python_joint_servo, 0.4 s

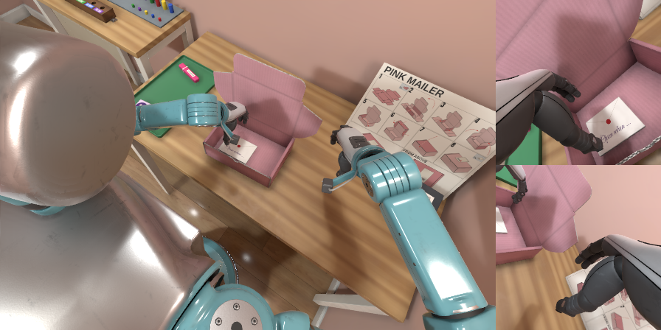R joints 78 73 -69 125 67 -53 21, 488 -251 1019, 18 1 -98, 82 56 16, 71, tips 15 4 124, 21 89 125, 4 90 125. L joints 47 14 -56 114 9 -106 62, 468 45 909, 1 0 -100, -100 -7 -1, 80, tips 15 1 124, 21 -94 125, 4 -95 125. Torso joints 303. Base. Camera 112 -226 1553, 39 24 -89, 56 -83 2
right.servo_j([1.358, 1.269, -1.200, 2.175, 1.165, -0.923, 0.365])
right.gripper.move(0.071)
right.move_thumb(0.015, 0.004, 0.124)
right.move_index(0.021, 0.089, 0.125)
right.move_middle(0.004, 0.090, 0.125)
left.servo_j([0.825, 0.240, -0.981, 1.997, 0.154, -1.851, 1.083])
left.gripper.move(0.080)
left.move_thumb(0.015, 0.001, 0.124)
left.move_index(0.021, -0.094, 0.125)
left.move_middle(0.004, -0.095, 0.125)
torso.move(0.303)
base.move(0.000, 0.000, 0.000)

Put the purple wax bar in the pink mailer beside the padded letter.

right.servo_j([1.356, 1.269, -1.201, 2.174, 1.164, -0.922, 0.365])
right.move_index(0.022, 0.089, 0.125)
left.servo_j([0.738, 0.534, -0.858, 2.296, 0.291, -1.879, 1.081])
left.gripper.move(0.073)
left.move_thumb(0.015, -0.003, 0.124)
left.move_index(0.021, -0.090, 0.125)
left.move_middle(0.004, -0.092, 0.125)
